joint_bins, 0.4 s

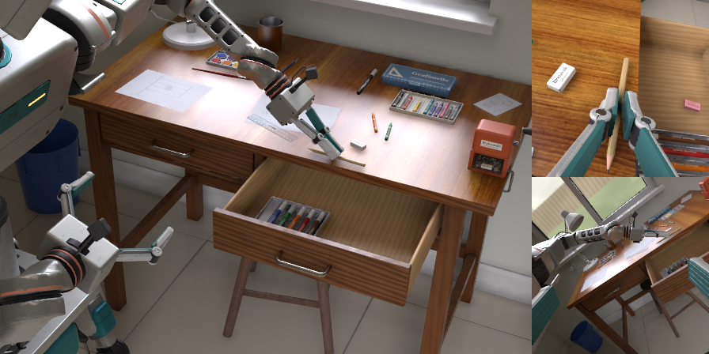R joints 48 28 -6 122 -95 90 -38, 499 -96 1007, -4 100 -7, 91 1 -41, 144. L joints 91 96 -91 117 -140 31 36, 621 551 775, 77 -4 -64, -5 -100 0, 7. Torso joints 144. Camera 1147 -1016 1823, -33 75 -57, 91 42 2

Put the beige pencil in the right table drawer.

128 128 128 128 128 128 128 255 131 133 142 133 149 142 105 13 128
